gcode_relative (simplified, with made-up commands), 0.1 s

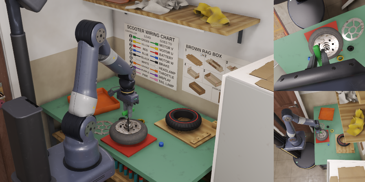R 394 75 185, 1 0 -100, 4 100 0, 15. Base. Camera -595 -1011 1060, 62 64 -45, 72 -70 -1

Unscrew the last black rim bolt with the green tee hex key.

G91 G1 X0.0 Y0.0 Z0.0 A0.0 B0.0 C0.0 S0.0
